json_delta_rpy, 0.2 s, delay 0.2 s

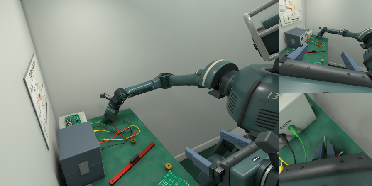R 560 -543 16, 51 -24 -82, -43 -90 0, 10. L 408 87 299, 6 -98 -21, -100 -7 3, 110. Base. Camera 681 299 586, -36 -83 -43, -91 40 -2

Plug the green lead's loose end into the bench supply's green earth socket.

{"right": {"position": {"x": 2.2, "y": 16.8, "z": 27.1}, "rotation": {"roll": -0.1, "pitch": 0.0, "yaw": 4.1}, "grip": 0.00}}
